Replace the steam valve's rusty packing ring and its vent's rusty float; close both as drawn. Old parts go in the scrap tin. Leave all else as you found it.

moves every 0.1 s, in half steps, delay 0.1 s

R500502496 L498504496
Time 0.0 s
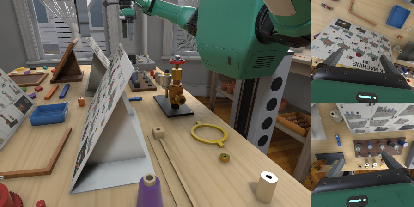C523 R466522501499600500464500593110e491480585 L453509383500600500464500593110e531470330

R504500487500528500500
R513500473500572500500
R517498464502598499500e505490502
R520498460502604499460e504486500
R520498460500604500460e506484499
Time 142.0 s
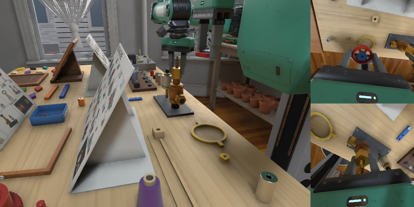C523 R519548434500600500422500563035e502495525 L530521375501600500481500598059e552472285

R497504499500612500500
R497504499500614500500e505472502
R497504499500614500500
R497504499502612499500
R497504499502612499500e504472500
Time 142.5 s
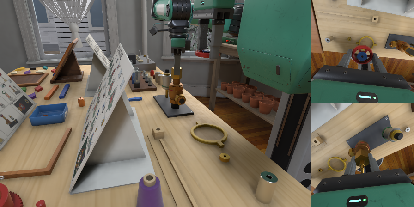C523 R519548434500600499520501598035e503491526 L530521375501600500481500598059e552471285

R497504499502614499500
R497504499502614499500
R497504499502614499500e505470497
R497504499502614499500
R497504499502612499500
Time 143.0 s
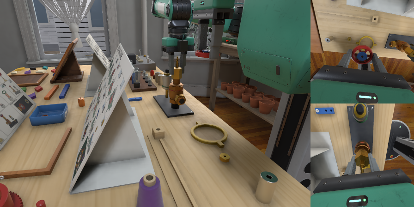C523 R519548434500600499596501528035e503488525 L530521375501600500481500598059e552471285

R497504499502612499500e506468499
R497504499502614499500
R497504499502614499500
R497504499501614497500e508468498
R497504499501614497500
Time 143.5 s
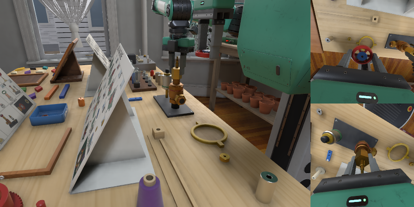C523 R519548434499600499569500428035e504484525 L530521375501600500481500598059e552472285

R497504499501614497500
R497504499501612497500e510468502
R497504499501612497500
R497504499502614499500
R497504499502614499500
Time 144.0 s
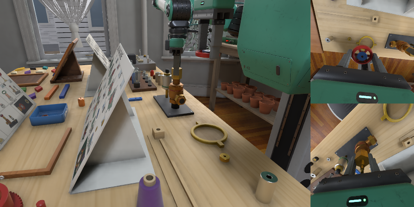C523 R519548434499600500468500405035e505479524 L531521375501600500481500598059e552472285

R497502499500606500500e511466499
R497502499500564500500
R497502499501520497500
hold
hold
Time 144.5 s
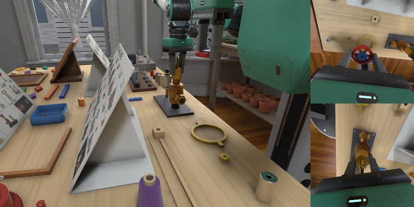C523 R519548434500600500419500441035e505476524 L530521375501600500481500598059e552471285

R497502499500500500514
hold
hold
hold
R499502498501492497500
R499502498499452498500
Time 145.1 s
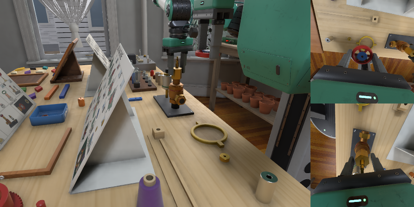C523 R519548434499600500419499441049e505476524 L530521375501600500481500598059e552471285

R497504499500410500500e505498504
R497504499500390500500
R496502497500386500500
R496502497499386498500e502500504
R497502499499388498500
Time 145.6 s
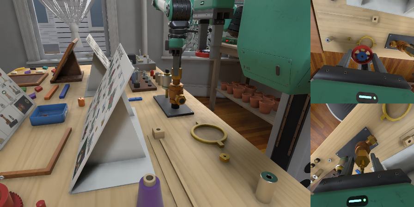C523 R519548434500600500486500401049e504480524 L530521375501600500481500598059e552472285

R497502499498388501500
R497502499498386501500e504500507
R497502499499386498500
R499504498499388498500e503498505
R496502497500388500500
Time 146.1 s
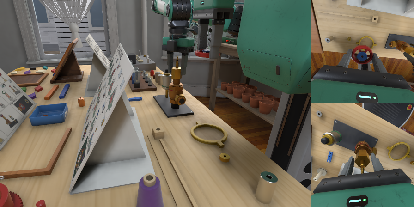C523 R519548434500600500581500442049e504484525 L530521375501600500481500598059e552471285

R496502497500386500500
R497502499499386498500e503500501
R497502499499386498500
R497502499498386501500
R497504499498388501500e503500505
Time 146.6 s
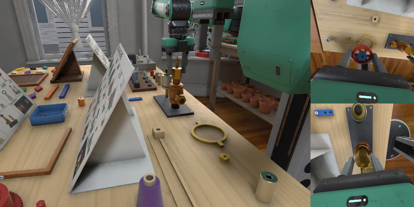C523 R519548434500600500589500545049e503488525 L530521375501600500481500598059e552472285

R499502498499388498500
R499502498501386497500e501492502
R496502497500386500500
R496502497500388500500
R497502499500388500500e501496502
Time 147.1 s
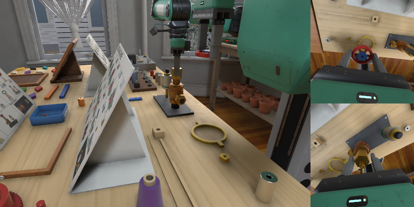C523 R519548434500600500501500600049e503491525 L530521375501600500481500598059e552471285

R497504499500386500500
R499502498500386500500
R499502498499394498500e502494504
R496504497499436498500
R496502497500478500460
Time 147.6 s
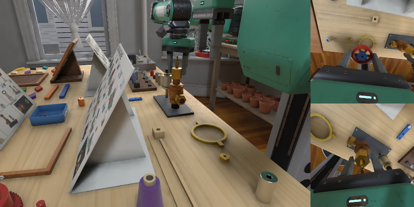C523 R519548434500600500413500549049e502495526 L530521375501600500481500598059e552471285

R497502499500496500460
R497502499500500500460
R497502499500502500490
R497502499500510500490
R497502499500548500490
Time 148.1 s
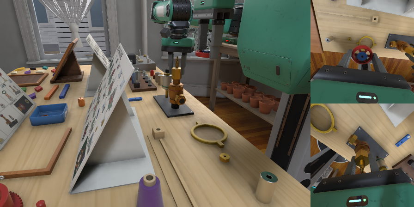C523 R519548434500600500409500541035e502495525 L530521375501600500481500598059e552471285

R497502499500592500500
R497502499500610500500e504474500
R497502499500612500500
R497502499502614499500
R497502499502614499500e504470500
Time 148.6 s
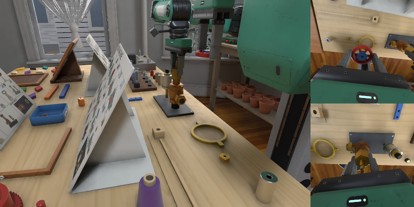C523 R519548434500600499466500594035e502493526 L530521375501600500481500598059e552471285

R497502499502614499500
R497502499502614499500
R497502499502612499500e504470500
R497502499502612499500
R497502499502614499500
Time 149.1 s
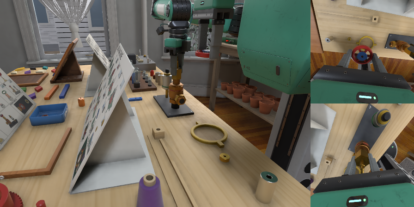C523 R519548434500600499567501574035e503489525 L530521375501600500481500598059e552471285

R497502499502614499500e505470502
R497502499502614499500
R497502499502614499500e506468499
R497502499502612499500
R497502499502612499500
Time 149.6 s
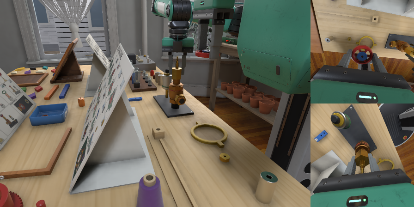C523 R519548434499600499596500474035e503486525 L530521375501600500481500598059e552471285

R497502499501614497500e509468500
R497502499501614497500
R497502499501614497500
R497502499502614499500e507468501
R497502499502612499500
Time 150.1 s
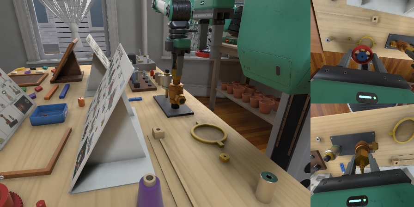C523 R519549434500600500521500402035e504482525 L530521375501600500481500598059e552472285

R497502499500612500500e511466499
R497502499500614500500
R497502499502606499500
R497502499500564500500
R497502499499522498500
